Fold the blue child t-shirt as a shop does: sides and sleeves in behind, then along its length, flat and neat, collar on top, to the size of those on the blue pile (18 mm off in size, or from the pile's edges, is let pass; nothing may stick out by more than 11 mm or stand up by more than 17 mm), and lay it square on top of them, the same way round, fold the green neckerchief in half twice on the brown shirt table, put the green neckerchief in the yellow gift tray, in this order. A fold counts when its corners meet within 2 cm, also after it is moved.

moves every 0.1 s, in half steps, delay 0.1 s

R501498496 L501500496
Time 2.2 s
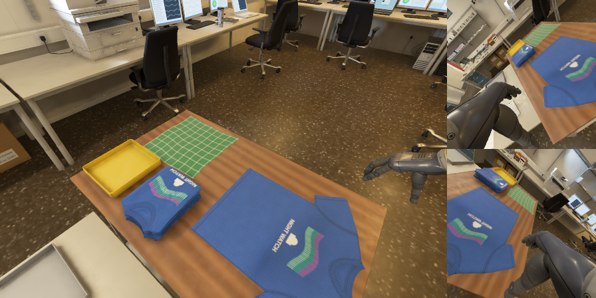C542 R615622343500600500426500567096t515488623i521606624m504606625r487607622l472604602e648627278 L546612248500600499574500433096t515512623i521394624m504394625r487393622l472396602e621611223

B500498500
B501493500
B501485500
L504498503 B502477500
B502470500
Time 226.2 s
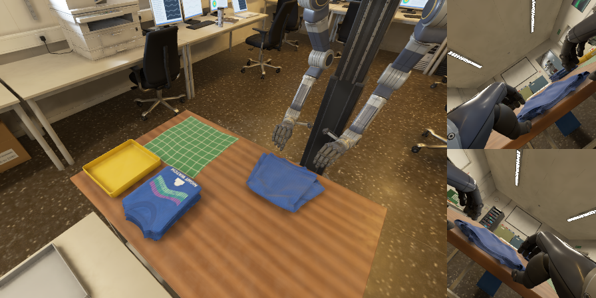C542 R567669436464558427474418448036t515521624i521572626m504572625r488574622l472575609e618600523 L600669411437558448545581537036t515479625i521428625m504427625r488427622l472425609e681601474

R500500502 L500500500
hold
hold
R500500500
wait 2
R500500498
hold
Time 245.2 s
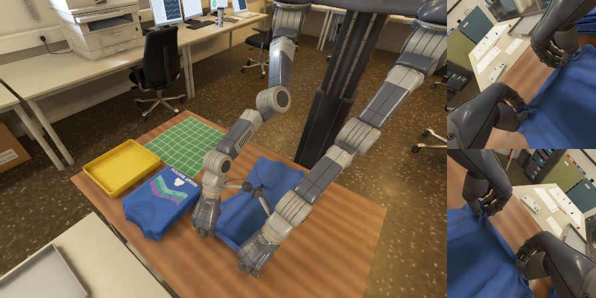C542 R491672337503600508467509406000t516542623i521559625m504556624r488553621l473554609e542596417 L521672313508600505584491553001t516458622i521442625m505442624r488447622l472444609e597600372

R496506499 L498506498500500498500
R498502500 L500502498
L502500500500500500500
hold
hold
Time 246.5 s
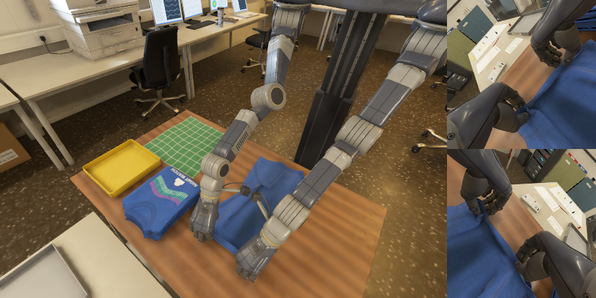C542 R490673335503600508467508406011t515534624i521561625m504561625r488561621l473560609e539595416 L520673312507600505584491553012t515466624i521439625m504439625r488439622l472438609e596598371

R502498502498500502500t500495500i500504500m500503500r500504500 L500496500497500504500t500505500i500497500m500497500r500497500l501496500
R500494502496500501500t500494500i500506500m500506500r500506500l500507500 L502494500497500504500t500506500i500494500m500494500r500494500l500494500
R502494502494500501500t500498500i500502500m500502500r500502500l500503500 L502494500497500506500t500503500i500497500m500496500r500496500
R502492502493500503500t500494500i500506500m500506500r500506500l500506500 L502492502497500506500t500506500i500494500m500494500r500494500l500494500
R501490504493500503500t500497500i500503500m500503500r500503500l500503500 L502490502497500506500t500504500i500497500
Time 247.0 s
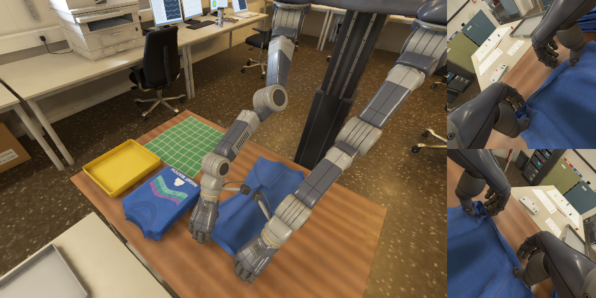C542 R489673335501600504466504406026t515526625i521568625m504567625r488568622l473570609e541597417 L519673312504600502584496554028t515474624i521432625m504432625r488431622l472429609e598600372

R501488504494500501500t500495500i500505500m500505500r500505500l500505500 L502488502497500506500t500504500i500496500m500496500r500496500l500496500
R499486504496500501500 L504486503497500506500
R501482504495500503500 L506480503497500506500
R503476507496500501500e520504499 L508476503497500504500
R506468511496500501500e524506500 L511468506497500504500
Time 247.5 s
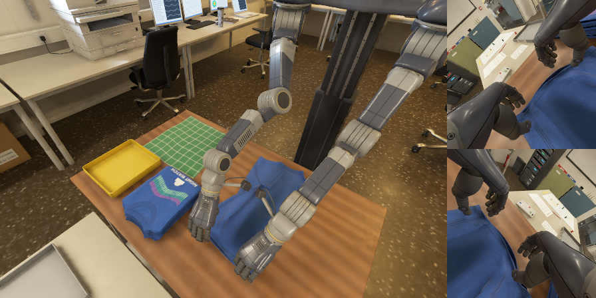C542 R489668335500600499466499406036t514522625i521572625m504572625r488573622l473574609e546599418 L520668311499600500584501554035t515478624i521428625m504428625r488427622l472425609e601605376

R508462515e526508504 L513462508
R507460517498500502500 L515460510498500502500
R507458519 L516458513
R510460524 L522460516
R513460530 L527462519
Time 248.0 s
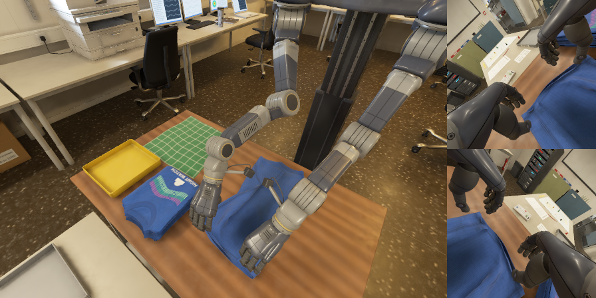C542 R491658340498600497466496406036t514522625i521572625m504572625r488573622l473575609e554603421 L524658314497600498584504554035t515478624i521428625m504428625r488427622l472425609e606610380

R516462541 L537462524
R520460550i500499500 L542458531
R525458559500502500500 L549458536500498500500
R526458563e532522529 L554458541
R528460567500502498500 L558460544
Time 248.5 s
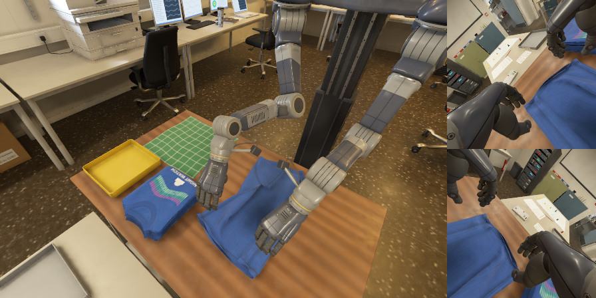C542 R496647354498600496465496406036t514521625i521572625m504572625r488573622l473575609e563610429 L536647323497600497584504555035t515478624i521428625m504428625r488427622l472425609e615617388

R529462569t501501500m500499500r500499500 L558462546502498500500t500499500i500501500r500501500l500501500
R529466569 L558466546t500500501m500501500
R532470568500502500500 L556470545500498498500
R530476566 L554476545500498498500
R531480562502502498500l500499500e513518545 L550480544t500499500
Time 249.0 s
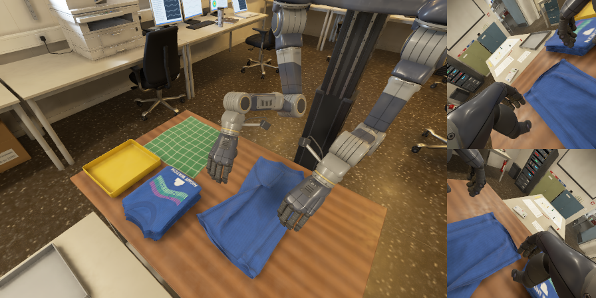C542 R504638370498600496464495407034t515522625i521572625m504571625r488572622l473575609e568616440 L550639334497600497583504556035t515478625i521429625m504428625r488428622l472426609e623621395

R531484558502502498500e511516544 L548484544
R532488556 L546486544502498498500
R533490558502502498500 L547488546
R535490560t500501500i500499500m500499500 L549488550502498498500i500501500m500501500r500501500
R537490563502502498500 L551490551
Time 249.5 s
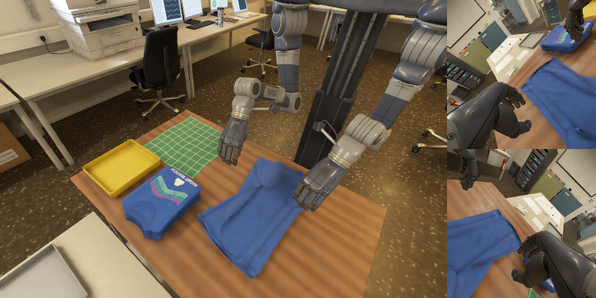C542 R513634388499600497462497407034t515522625i521571625m504571625r488572622l472574609e568623461 L564634347497600499582503558034t515477625i521429625m504429625r488428622l472426609e637624405

R537490561502502498500 L549490550500498498500
R535492558502502498500 L545492548501498496500
R532494554502502498500r500499500l500499500 L542492543503498496500l500501500
R527494545 L536494538
R525496536502502498500 L531496531
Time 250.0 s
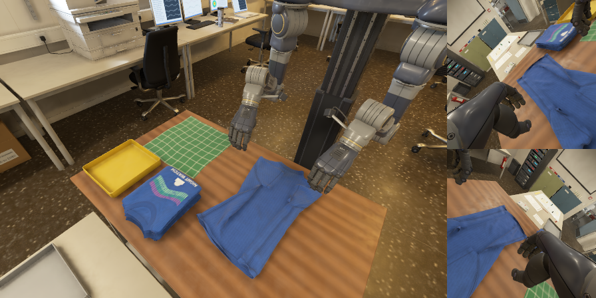C542 R522632403499600499461498408033t515523625i521571625m504570625r488571622l472573609e554622489 L576632360499600499581501559033t515477625i521430625m504429625r488429622l472427609e649624413

R520498527 L525496522
R513498518502500498500e484490526 L516498515502500498500
R507498509 L507500507
hold
hold
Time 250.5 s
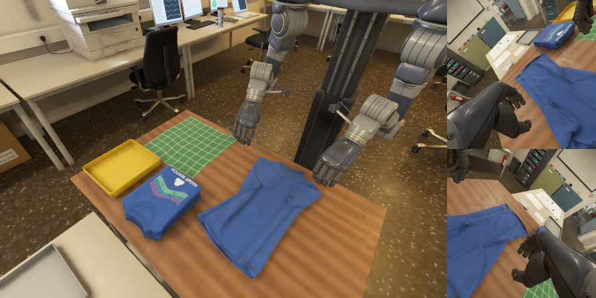C542 R524632407500600500460500408033t515523625i521571625m504570625r488571622l472573609e550620496 L579632363500600500581500559033t515477625i521430625m504429625r488429622l472427609e652623416

hold
B501500500
B509498500
B522494499
L496500497 B535490499
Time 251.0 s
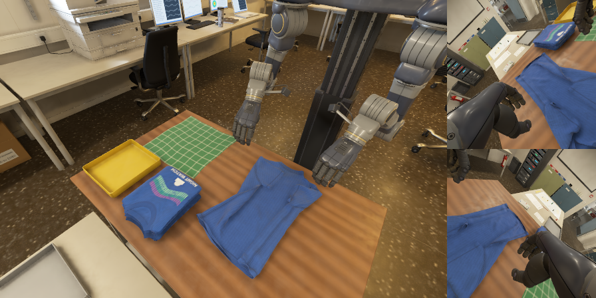C542 R522631405499600500460500408033t515523625i521571625m504570625r488571622l472573609e547620493 L577631361499600500581500559033t515477625i521430625m504429625r488429622l472427609e649623413

B542488499
B542488499
B533491498
B518495499
hold
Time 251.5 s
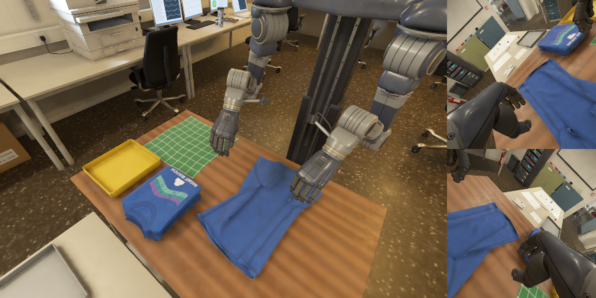C542 R503633393501600501459501409033t515523625i521571625m504570625r488571622l472573609e532620483 L558632348501600501581499559033t515477625i521430625m504429625r488429622l472427609e634623402

hold
hold
hold
hold
hold
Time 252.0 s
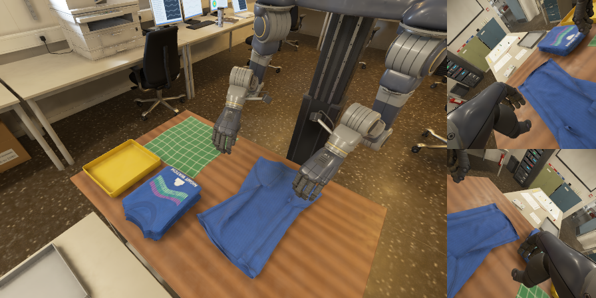C542 R505632394500600500460500409033t515523625i521571625m504570625r488571622l472573609e532620482 L560632350500600500581500559033t515477625i521430625m504429625r488429622l472427609e633623402

hold
hold
hold
hold
R500504500e500506498 L500504500
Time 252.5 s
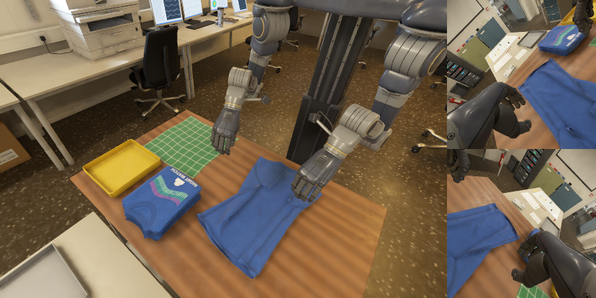C542 R505632394500600500460500409033t515523625i521571625m504570625r488571622l472573609e531620482 L560631350500600500581500559033t515477625i521430625m504429625r488429622l472427609e633623402

R500518500e500518498 L500518500e498518500
R502530500e500532498 L502530500e500532500
R502534502e500538498 L502534500e498538498
R502526502e502530498 L502526502e498530498
R502512502e502514498 L502512502e498514500
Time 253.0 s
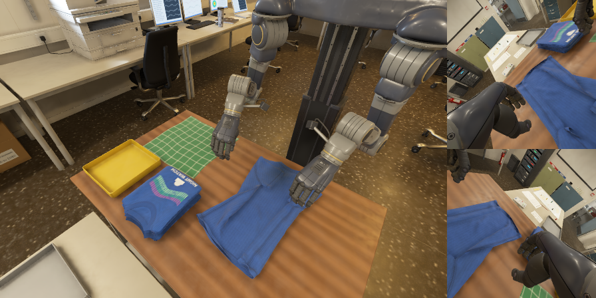C542 R505639394500600500460500409033t515523625i521571625m504570625r488571622l472573609e532627482 L560639349500600501581499559033t515477625i521430625m504429625r488429622l472427609e633630402

hold
hold
hold
hold
R499502496500496500500 L501502508
R496504489498494502500 L501502516500498502500
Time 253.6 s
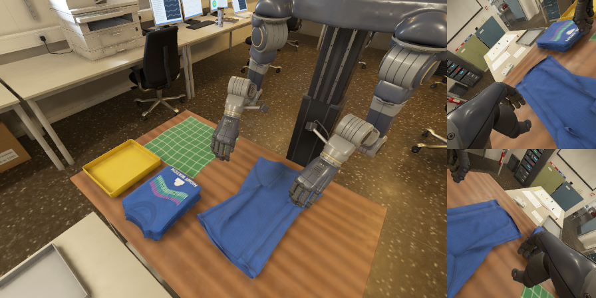C542 R505639394500600500460500408033t515523625i521571625m504570625r488571622l472573609e532628482 L560639350500600500581500559033t515477625i521430625m504429625r488429622l472427609e633630402

R491508478496488501500 L502506529498498502500
R489510470494482501500t500501500i500499500 L502508539497498504500t500499499i500501500m500501500r500501500
R484514463493478503500 L500512549497496504500
R479516456493476503500t500502500r500499500l500499500 L499514557497496504500t500498500m499500500l500501500
R475520452493472503500t500501500m500499500 L500516565495496505500t500499500m500501500
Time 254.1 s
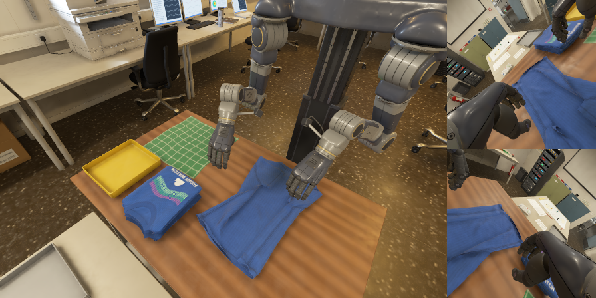C542 R501643384499600495477495403031t515524625i521570625m504570625r488571622l472573609e539631470 L559642361498600498579503561031t515476624i521431625m504430625r488430622l472427609e644627406

R478522450492470501500 L502518567495496505500t500501500m500500501
R478524450492470501500 L501520569497496506500t500499500m500501500
R476524450491468503500i500499500 L501522571497494504500r500501500l501501500
R475524452493470503500 L499522569497494504500t500494499i500503499m500502499
R477524456494472501500 L500522565497496504500t500499500i500501500m500501500
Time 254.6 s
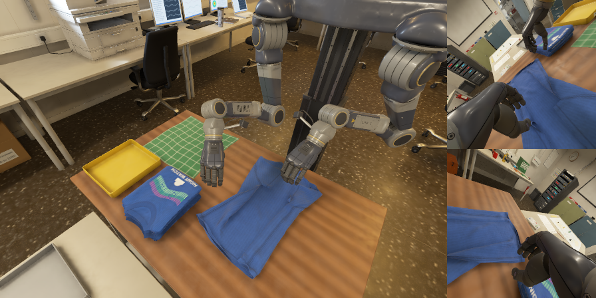C542 R494650370501599489505489401030t515524625i521569625m504570625r488570622l472572609e549628439 L559647379493600494576509564028t515474624i521431625m504431625r488431622l473428609e657621407

R479522464496476501500e484480437 L501522559498496502500t500501500
R484522471496480501500m500499500r500499500l500499500e483482451 L502522553t500501500i500498500l500501500
R489522478500482502500 L505524547500498500500t500501500i500501500
R491524482502484502500t500502500 L505528543i500500501r500501500
R491526482504486503500t500501500 L505530543502496500500t500496500i500502500m500501500
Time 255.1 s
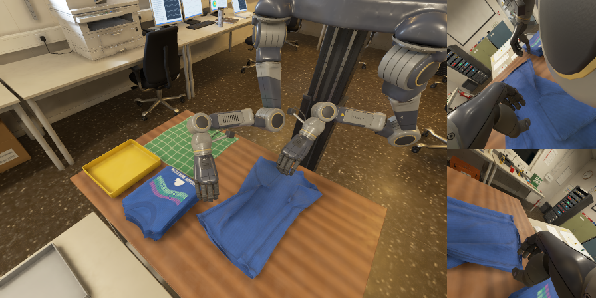C542 R490657361503599488524487404029t515525625i521569625m504569625r488569622l472571609e545624426 L559654393493599493574510566027t515474624i521432625m504432625r488431622l473429609e660620406

R493528483504486501500t500502500i500499500 L503532543t500500501i500501500
R492528485506486501500t499500500 L504534541500498498500
R494528487506488503500 L504534539500498498500t500502500
R494528489506490503500 L505532533e493506491
R497526491504490503500 L505532529502498500500
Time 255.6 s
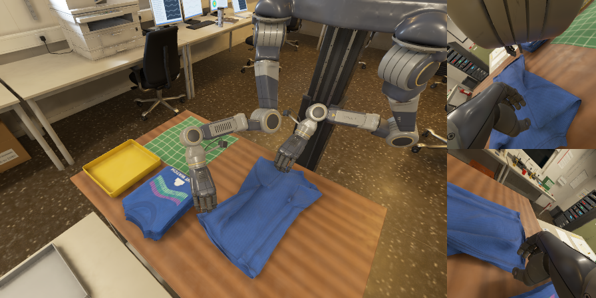C542 R488665357503600493536493407027t515526625i521568625m504569625r488569622l472571609e539621421 L560663403493600493573509568026t515474624i521433625m504433625r488432622l473429609e659621404

R499524494504494503500 L505528521
R499522496502496502500 L502524514
R500520498 L501522508500500498500
R502518500500500500500 L501520504
R500518502 L502518500
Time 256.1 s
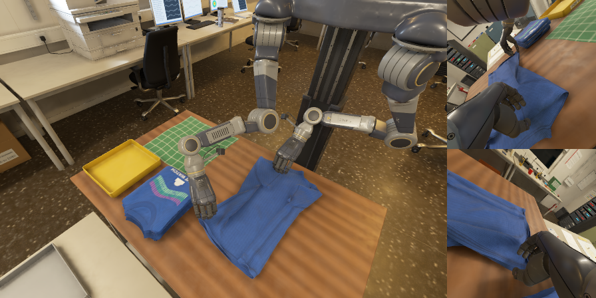C542 R488671356502600495540495408028t515526625i521568625m504569625r488569622l472571609e537621420 L560670407494600494572508569026t515474624i521433625m504433625r488432622l473429609e658621404

R500516502 L502518500
R502514502 L500516502
R502512502 L500514502
R502510502 L502510500
R500506502 L502506500
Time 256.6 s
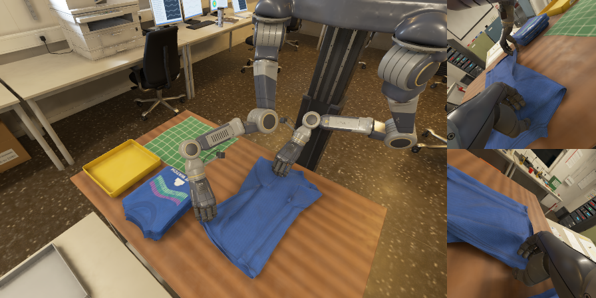C542 R487675356502600495539495408027t515526625i521568625m504569625r488569622l472571609e537621421 L560674407494600494572508569026t515474624i521433625m504433625r488432622l473429609e658621404

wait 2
R502506500t500499500r499499500
R502506502t500502500i500499500r500494500l500494500 Lt500498500i500501500r500506500l500506500
Rt500507498i500497499m500498499r500494500 L504502503498500502500t500493499i500504499m500502500l500507500
R499506506t501511497i500495498m500497499 Lt501488497i500507498m500503499r500505500
Rt501514496i499494498m500497499 L503502505498500502500t501487497i500508498m500504499r500503500l500503500
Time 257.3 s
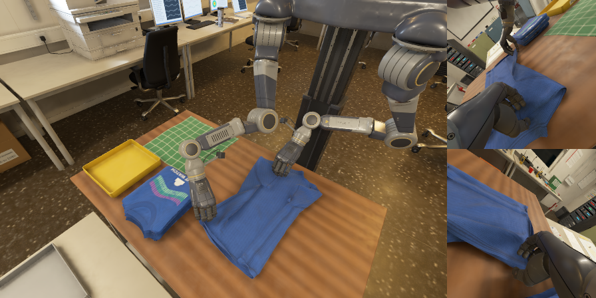C542 R487675356502600495539495408023t515528624i521566625m504568625r488564622l472566609e537621421 L560674407493600493572510569021t515470624i521435625m504434625r488437622l473435609e658621404

R501504504498500500500 L505502505498500502500m500504499
R499502506498500500500i500497500m500498500 L505502505498500502500r500502500l500502500
R499502508498500500500t500502500l500499500 L505500507497500504500t500497499i500503500m500503500r500502500l500502500
R499502508t500502500i500498500r500499500l500498500 L505500507t500497499i500503500m500503500r500502500l500502500
R499502508t500502500i500497500m500498500r500498500 L505500505t500497499i500504499r500502500l500502500
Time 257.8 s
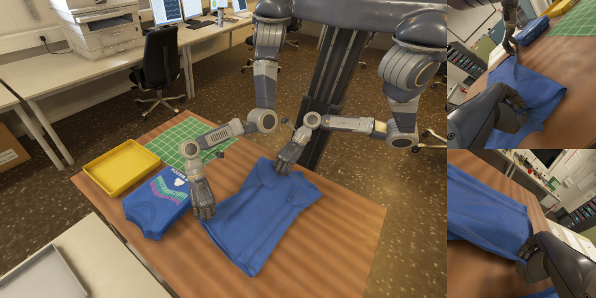C542 R487675357502600494540493408008t516540621i521561624m504564624r488563621l472565609e537621421 L561674408491599491572513568004t516459621i521441624m504438624r488440622l472439609e659621404

R499502508500500498500t500503500r500498500l500498500 L504502503498500502500t500497499m500503499r500502500l500502500
R499502508i500497500m500498500r500498500 L503502505i499504499r500502500l500502500
R501502508498500500500t500503499i500496499m500498500r500498500l500498500 L503500505498500502500
R499502508t500503499m500497500r500498500l501498500 L505500505498500502500
Rt500503499i500496499r500498500 L505502505498500502500t500497499m500502500r500501500
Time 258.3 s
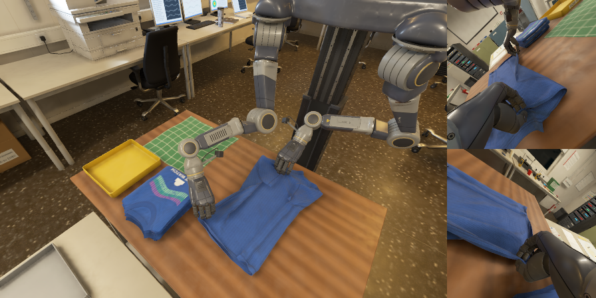C542 R487675358503600492539492408004t516542621i521560624m504562624r488560621l472562609e537622422 L562674408489599489572515568002t516458621i520442624m504440624r488443622l472441609e660620403

R499502506l500499500 L504502503497500504500l500501500
Rt500503499i500496499m500498500l500499500 L502500502t500496499i500504499r500501500
R501502504500500500500r500499500l500499500 Lr500501500
Rt500504499l500499500 Lm501502499
Ri499496499r500499500l500499500 Lt500496499i500505499m501503499r500502500l500501500
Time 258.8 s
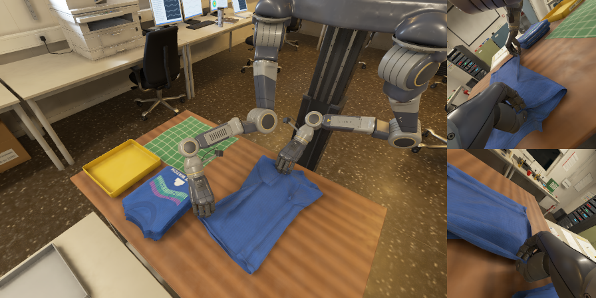C542 R486675358503600492539491408002t516542621i521559624m504560624r488558621l473560609e537622422 L562675409488599488571517568001t516458621i520442624m504441624r488444622l472442609e661620403

hold
Ri500495499m500498500r500499500l500499500 Lt500495499
hold
Rt501505499r500499500l500499500 Li500505498l500501500
Ri499495498m500498499r500499500 Lt500494498i500506498m500503499r500501500
Rl500499500
Ri499494498m500497499r500499500
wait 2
R500500502t501506498 L500498500500500502500
R500496500l500499500 L500496498498502502500
R502490498r500499500 L503492496498502502500
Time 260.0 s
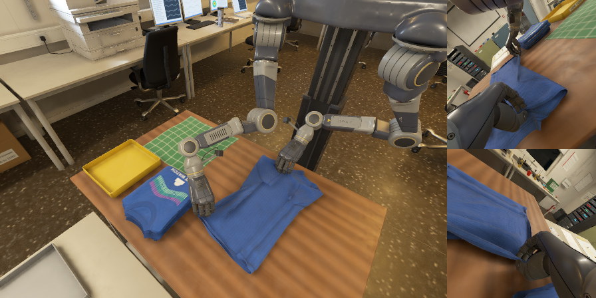C542 R486675358503600492539491408001t516543622i520559625m504559624r488555622l472557609e537622422 L562674408487598488572518567000t516458622i521443625m504442624r488446622l472444609e661620403

R502486498 L503488496497502504500
R502484498 L503486496l500501500
R503480494e502492488 L503484494497502504500r500501500
R504476490500498500500 L502478490495504505500
R502474486502498500500 L502476488493504505500
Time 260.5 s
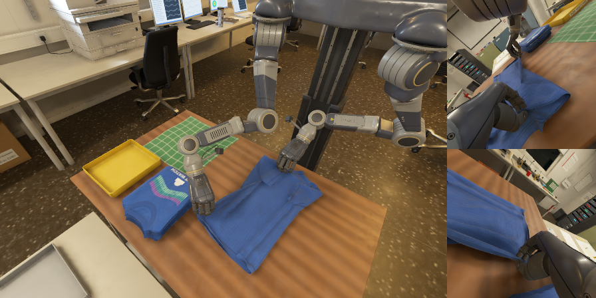C542 R487670357503600492540492409001t516543622i520559625m504559624r488555622l472557609e537621420 L562670406483598485573522565000t516458622i521443625m504442624r488447622l472445609e664618402

R500476486502498500500 L502478490495504505500
R499484492502498500500 L501484494
R500492498 L501492496498502502500m500503500
L502498500
hold
